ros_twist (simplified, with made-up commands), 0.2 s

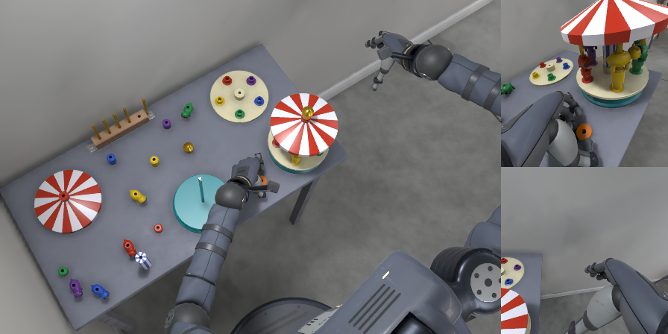R 593 -421 1077, 13 27 -96, 90 -44 0, 96, tips 15 -12 123, 21 106 124, 4 106 125, -13 107 122, -28 104 102. L 521 -103 812, -17 -38 -91, -91 41 0, 25, tips 16 -19 106, 17 -75 107, 6 -43 75, -10 -40 66, -22 -39 60. Base. Camera 124 202 2216, 30 -19 -94, -45 -89 4

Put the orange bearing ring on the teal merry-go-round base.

right_twist: {linear: {x: 0.000, y: 0.000, z: 0.000}, angular: {x: 0.00, y: 0.00, z: 0.00}}
right_gripper: {position: 0.096}
right_thumb: {thumb_x: 0.000, thumb_y: 0.000, thumb_z: 0.000}
right_index: {index_x: 0.000, index_y: 0.000, index_z: 0.000}
right_middle: {middle_x: 0.000, middle_y: 0.000, middle_z: 0.000}
right_ring: {ring_x: 0.000, ring_y: 0.000, ring_z: 0.000}
right_little: {little_x: 0.000, little_y: 0.000, little_z: 0.000}
left_twist: {linear: {x: 0.000, y: 0.002, z: -0.038}, angular: {x: 0.00, y: 0.00, z: 0.00}}
left_gripper: {position: 0.025}
left_thumb: {thumb_x: 0.000, thumb_y: 0.000, thumb_z: 0.000}
left_index: {index_x: 0.000, index_y: 0.000, index_z: 0.000}
left_middle: {middle_x: 0.000, middle_y: 0.000, middle_z: 0.000}
left_ring: {ring_x: 0.000, ring_y: 0.000, ring_z: 0.000}
left_little: {little_x: 0.000, little_y: 0.000, little_z: 0.000}
cmd_vel: {linear: {x: 0.000, y: 0.000}, angular: {z: 0.00}}
